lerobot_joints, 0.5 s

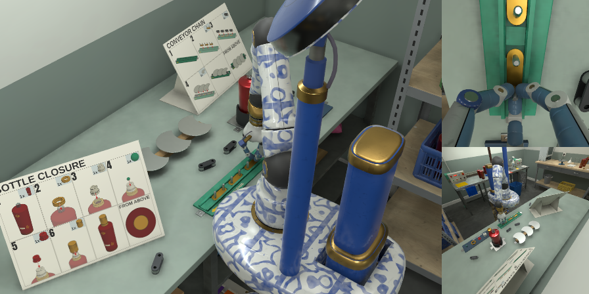R joints 43 33 -5 126 13 20 -30, 315 -269 36, 3 0 -100, 87 -49 3, 3, tips 0 -10 146, 8 4 147, -8 4 146. Torso joints 535. Base. Camera -427 945 1253, 45 -62 -64, -81 -59 0
{"j1.pos": 43.2, "j2.pos": 33.5, "j3.pos": -5.1, "j4.pos": 125.6, "j5.pos": 12.8, "j6.pos": 20.3, "j7.pos": -29.9, "grip.pos": 2, "thumb_x.pos": 0.0, "thumb_y.pos": -10.3, "thumb_z.pos": 146.2, "index_x.pos": 7.5, "index_y.pos": 4.3, "index_z.pos": 146.5, "middle_x.pos": -8.3, "middle_y.pos": 4.3, "middle_z.pos": 146.2, "t1.pos": 534.7, "forward.pos": 0.0, "left.pos": 0.0, "turn_left.pos": 0.0}

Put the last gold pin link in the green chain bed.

{"j1.pos": 42.9, "j2.pos": 33.8, "j3.pos": -4.8, "j4.pos": 126.2, "j5.pos": 13.0, "j6.pos": 19.4, "j7.pos": -29.8, "grip.pos": 0, "thumb_x.pos": 0.0, "thumb_y.pos": -2.0, "thumb_z.pos": 142.1, "index_x.pos": -1.7, "index_y.pos": -2.4, "index_z.pos": 140.5, "middle_x.pos": 1.5, "middle_y.pos": -1.5, "middle_z.pos": 140.4, "t1.pos": 534.6, "forward.pos": 0.0, "left.pos": 0.1, "turn_left.pos": 0.0}
